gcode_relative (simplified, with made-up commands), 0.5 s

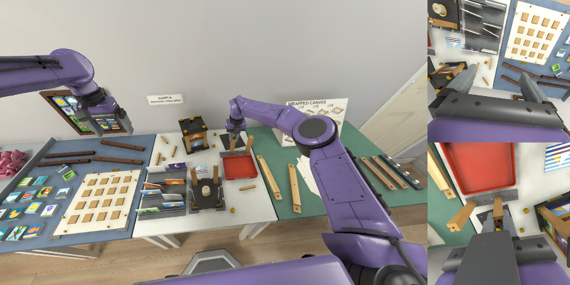R 655 -179 139, 0 0 -100, 1 100 0, 21. L 541 300 351, 0 0 -100, 0 100 0, 94. Base. Camera 129 -9 701, 67 -8 -74, -11 -99 0

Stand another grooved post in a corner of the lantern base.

T1 G91 G1 X-15.0 Y5.9 Z47.5 A0.0 B0.0 C4.6 S17.8
